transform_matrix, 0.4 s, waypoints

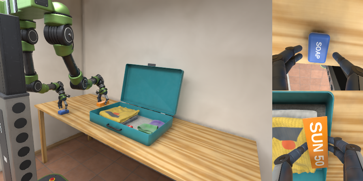R 586 -58 162, 0 0 -100, -9 100 0, 39, tips 0 -28 145, 12 28 146, -12 28 146. L 399 321 58, -1 0 -100, 0 -100 0, 76, tips 0 47 146, 12 -46 146, -12 -46 146. Base. Camera -433 -1111 636, 81 54 -23, 56 -82 6
right matrix: -0.996 -0.086 0.003 0.586 -0.086 0.996 -0.001 -0.058 -0.003 -0.001 -1.000 0.162; gripper: 0.039; thumb: 0.000 -0.028 0.145; index: 0.012 0.028 0.146; middle: -0.012 0.028 0.146
left matrix: 1.000 -0.001 -0.005 0.399 -0.001 -1.000 -0.003 0.321 -0.005 0.003 -1.000 0.058; gripper: 0.076; thumb: 0.000 0.047 0.146; index: 0.012 -0.046 0.146; middle: -0.012 -0.046 0.146
base: 0.000 0.000 0.000

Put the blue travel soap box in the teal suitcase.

right matrix: -0.996 -0.086 0.003 0.586 -0.086 0.996 -0.001 -0.057 -0.003 -0.001 -1.000 0.162; gripper: 0.025; thumb: 0.000 -0.009 0.139; index: 0.012 0.012 0.141; middle: -0.012 0.013 0.142
left matrix: 1.000 -0.001 -0.003 0.400 -0.001 -1.000 -0.002 0.320 -0.003 0.002 -1.000 0.027; gripper: 0.070; thumb: 0.000 0.045 0.145; index: 0.012 -0.044 0.146; middle: -0.012 -0.043 0.146
